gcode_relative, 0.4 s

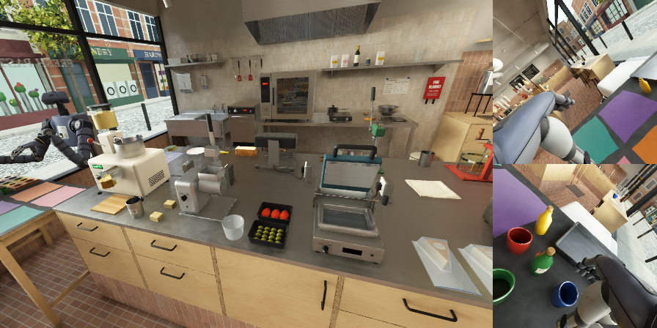R 632 -311 74, 0 0 -100, 99 10 0, 86, tips 15 -4 124, 21 97 125, 4 97 125, -13 98 122, -28 97 106. L 509 190 322, 41 -9 -91, -89 19 -42, 96, tips 15 12 123, 21 -106 124, 4 -106 125, -13 -107 122, -28 -104 102. Base. Camera 1253 2159 789, -85 -33 -42, -33 94 -7

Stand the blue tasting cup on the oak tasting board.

T1 G91 G1 X1.3 Y-0.5 Z-23.4 A0.4 B-0.3 C0.0 S86.6
